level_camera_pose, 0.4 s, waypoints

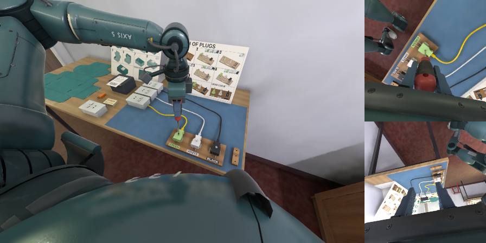R 497 237 176, -61 75 27, -39 1 -92, 44. L -17 295 318, -1 100 -1, -3 1 100, 33. Base. Head 23 49. Camera 483, 0 75 66, 100 0 0
R624559294439575527461501408044 L496574329499600499497501600033 B500500500 E500500

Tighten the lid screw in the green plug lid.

L496574330500600500565500576000
